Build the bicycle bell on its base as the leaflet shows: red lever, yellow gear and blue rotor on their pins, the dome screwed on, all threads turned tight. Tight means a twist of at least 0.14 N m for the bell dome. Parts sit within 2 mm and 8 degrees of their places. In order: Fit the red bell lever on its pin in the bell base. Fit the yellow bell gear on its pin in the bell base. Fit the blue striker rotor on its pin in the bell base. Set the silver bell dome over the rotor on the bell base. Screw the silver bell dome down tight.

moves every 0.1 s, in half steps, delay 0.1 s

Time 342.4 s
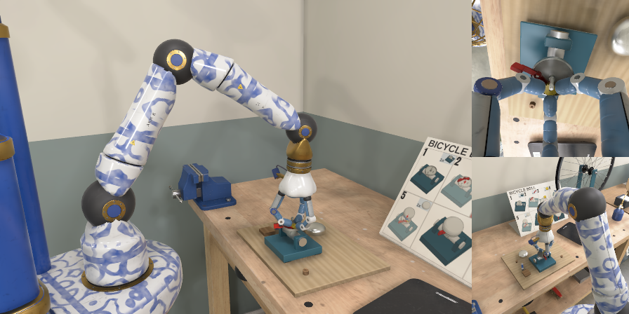C515 R533605479494600500600506501015t500484632i514508632m486508633e467502470

R500476500
R498458508t500495500i504502500m497502499
R495450525499502498500t500490501i509505500m492505500
R494452549499504498500t500485501i513507500m488508500
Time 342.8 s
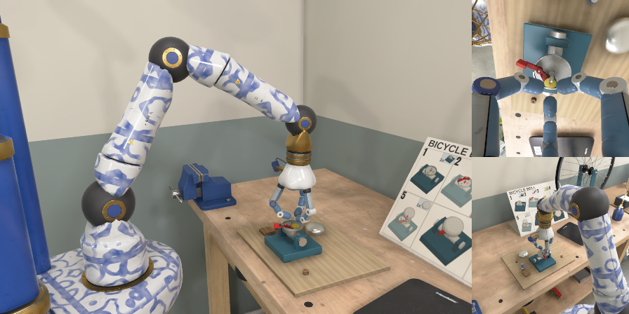C515 R533599480495600500600505501021t500481632i516509632m484509632e465501469

R490472573499506498500t500485505i515509507m485509507
R489488590499506498500t500485511i512507511m487507511
R488498596500506500500t500483513i515509512m485509512
R487504594502506499500t500482508i516509507m484509507
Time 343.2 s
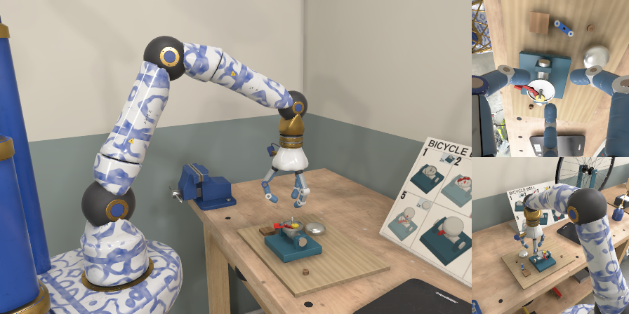C515 R531594497496600499600504497060t500461641i533519641m467519641e462500473

R489512593501506497500t500485503i515509504m485509504e499516543
R488526589501508497500i510506501m490506501e503520548
R489546579501508497500m495503500
R493560562501506497500t500497500
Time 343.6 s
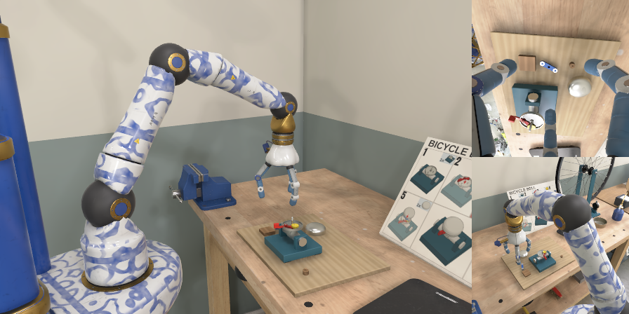C515 R528599518498600499600502491098t500444647i549529647m450529647e463505485

R494562549502506496500t500498500
R495554537502506496500
R496540524501506497500
R498526516
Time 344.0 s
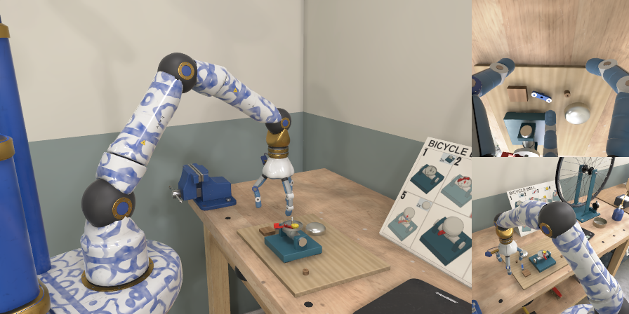C515 R528611526500600499599500486100t500442647i550529647m450529647e466510491

R498512508
R498504501502500499500
hold
hold
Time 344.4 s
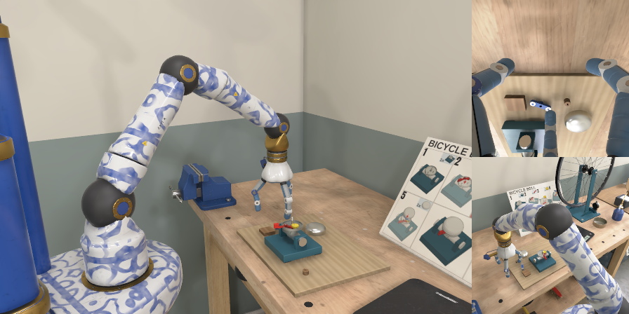C515 R527613527500600500599500486100t500442647i550529647m450529647e466511492

hold
R503512501
R503524501
R503528501
R500524500
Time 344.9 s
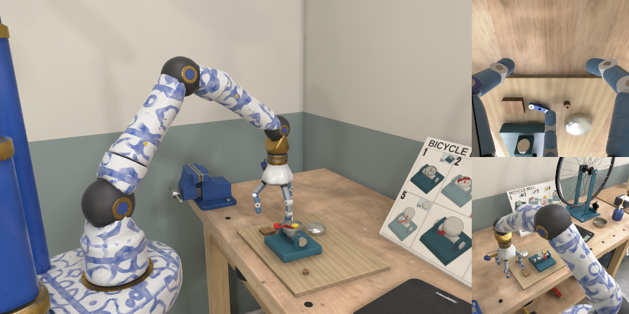C515 R528615527500600500599500486100t500442647i550529647m450529647e467512493

R500514496
R502506492
R504500488
R505500485
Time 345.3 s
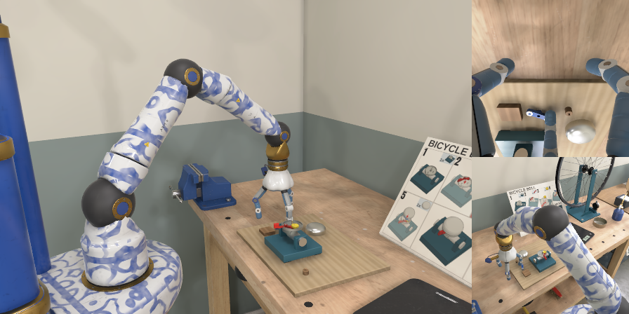C515 R528619527500600500599500486100t500442647i550529647m450529647e468513493

R502500484
R501498483
R498498482
R495500484
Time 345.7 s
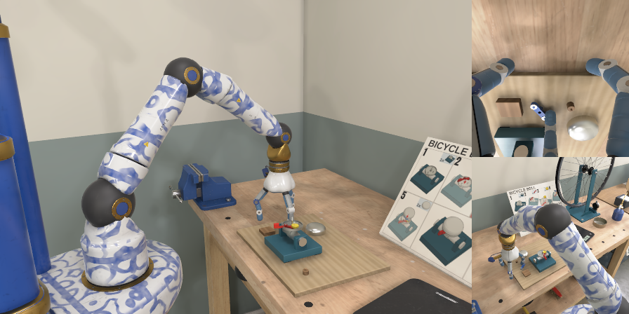C515 R529619523500600500599500486100t500442647i550529647m450529647e468512492

R493500485
R491498487
R491500489
R493500493
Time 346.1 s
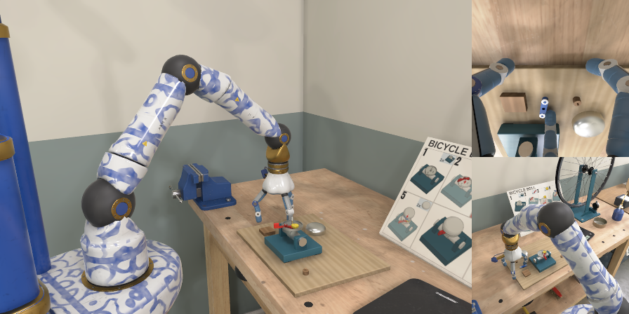C515 R527619520500600500599500486100t500442647i550529647m450529647e467510490

R497500492
R501498490
R497498485
R492500481
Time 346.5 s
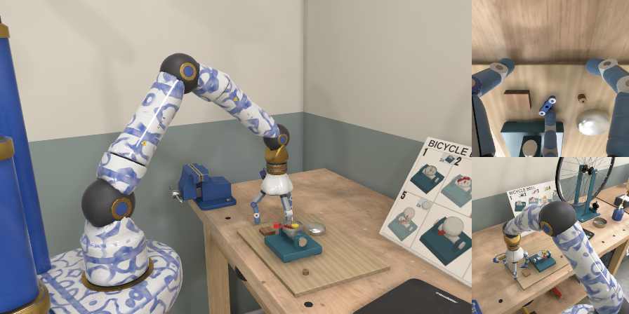C515 R526619518500600500599500486100t500442647i550529647m450529647e467509489

R482500483
R476500489
R482498495
hold
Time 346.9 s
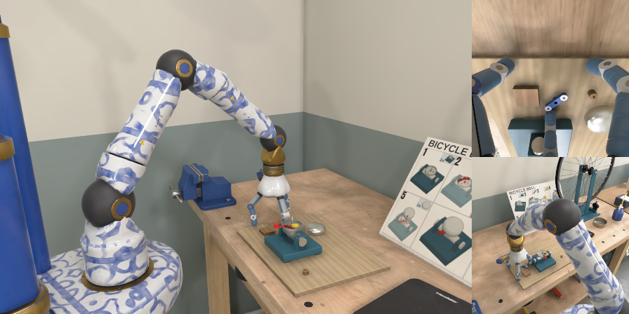C515 R523619515500600500599500486100t500442647i550529647m450529647e465507487

hold
hold
R492500498
R486500497
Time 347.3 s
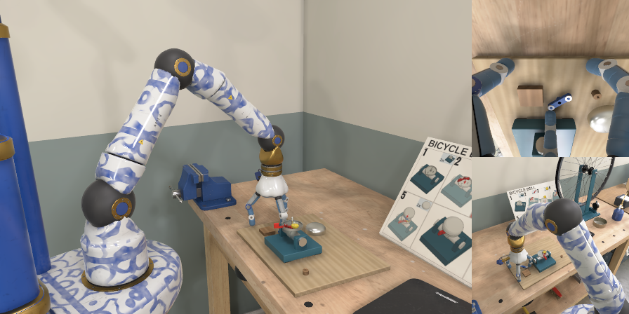C515 R522619515500600500599500486100t500442647i550529647m450529647e464507487

hold
R500500504
R505500508
R505500511
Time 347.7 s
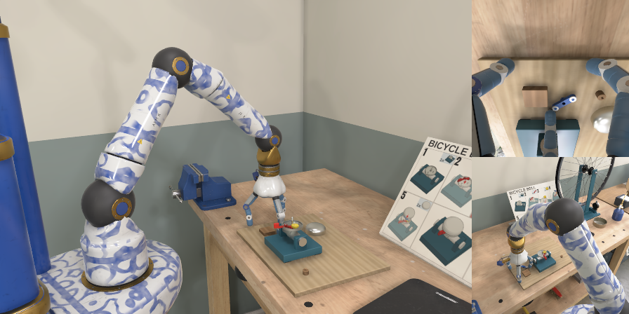C515 R521619515500600500599500486100t500442647i550529647m450529647e463506487

R507500515
R510500515
R510500515
R508500516
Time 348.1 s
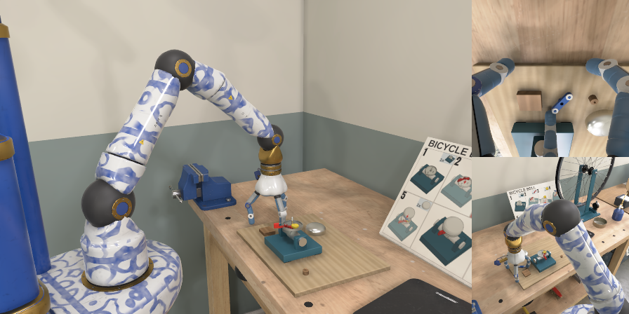C515 R522619518500600500599500486100t500442647i550529647m450529647e464507489

R508500516
R511498517
R509500513
R506500513
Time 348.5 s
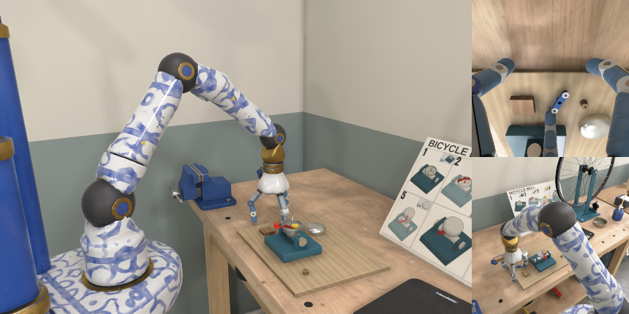C515 R524619521500600500599500486100t500442647i550529647m450529647e466509490

R505500511
R505500508
R502500503
R499498498
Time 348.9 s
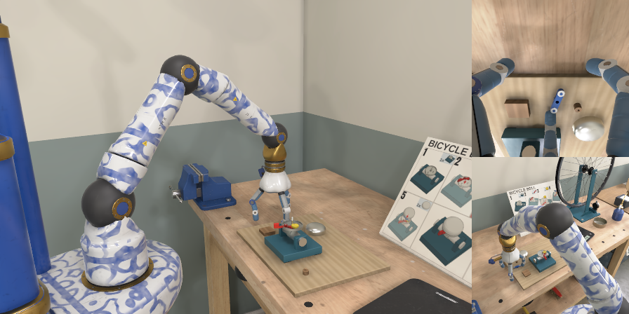C515 R526619524500600500599500486100t500442647i550529647m450529647e467511492

R499492498
R500486500t500503500i497499500m502499500
R500478500t500509500i493496500m507496500
R500476500t500512500i489494500m510494500
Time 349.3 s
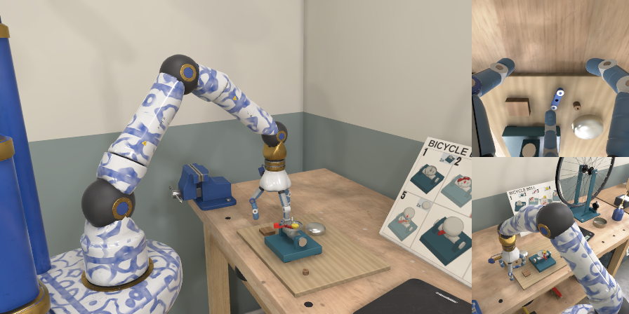C515 R525617524500600500599500486099t500443647i550529647m450529647e466510491

R501484497i490494499m510494500
R505494497t500506500i490494494m510494495
R508498495t500508494i490494489m510494490
R507498493500502500500t500511490i489494488m511494487
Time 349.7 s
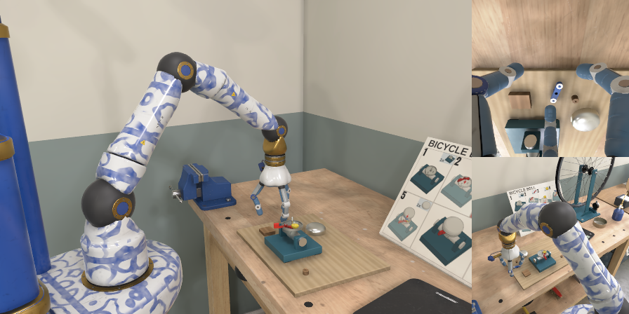C515 R526614523500600500599500486072t500454647i537522645m462522646e465509490

R509500492t500512487i490494492m510494491
R511500491500502500500t500511491i490494496m510494495
R511500491t500507496i492495499m509495499
R511498491m505497499
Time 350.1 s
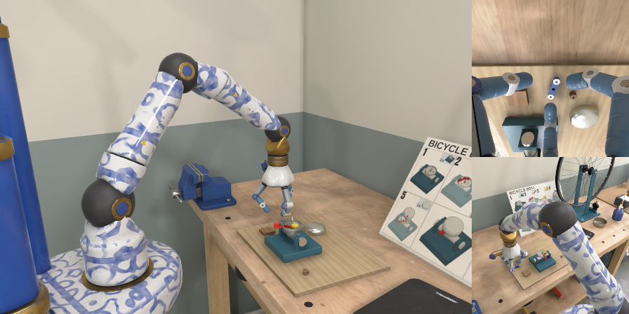C515 R528614522500600500599500485042t500469634i524514633m475514633e466509490

R512498490t500503500i497498500m504498500
R514500489500502500500t500505500i498499500
R512502490t500503499m501500499
R511502491t500504498i496498498m503498498
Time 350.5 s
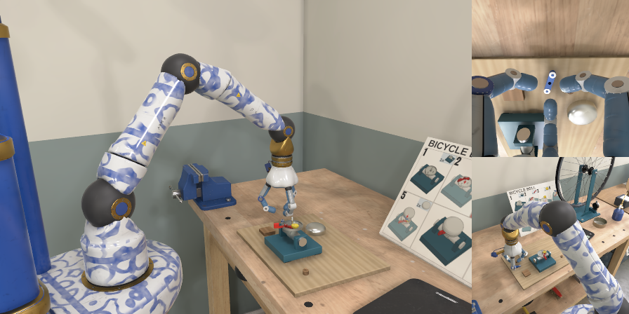C515 R530614519500600500599500484029t500475633i518511633m481511633e468510489

R507504493t500502500i499500500m500499500
R507508496500502500500t500501500i499499499m501499500
R503510498t500502499i497498498m504498498
R502508499t500501501i501501501m500500501
